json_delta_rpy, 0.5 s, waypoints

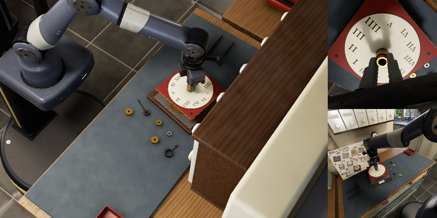R 564 211 120, 0 0 -100, 78 -62 0, 19. Base. Camera 991 -561 1478, -28 41 -87, 81 59 1

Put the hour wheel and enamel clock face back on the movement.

{"arm": {"position": {"x": -0.6, "y": -0.7, "z": -5.7}, "grip": 0.09}}
